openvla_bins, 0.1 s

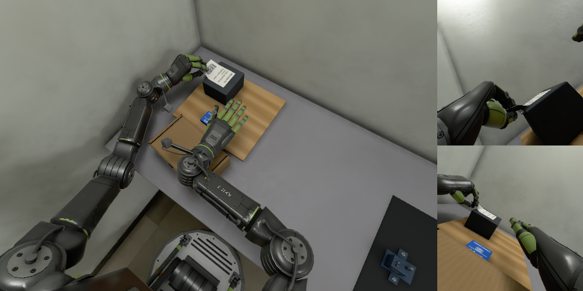R 10 -56 715, 24 -13 96, 49 -84 -24, 29, tips 56 104 74, 27 144 97, 4 153 102, -17 145 97, -40 123 85. L -55 -284 787, 76 -25 60, -38 59 72, 0, tips 15 -38 125, 24 -52 125, 6 -53 126, -10 -40 66, -21 -39 60. Base. Camera 710, -5 -38 -92

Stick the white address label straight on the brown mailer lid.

128 128 128 128 128 128 78 128 128 128 128 128 128 128 128 128 128 128 128 128 128 128 128 128 128 128 128 128 0 128 127 127 128 129 128 128 127 127 128 128 127 128 128 128 128 128 128
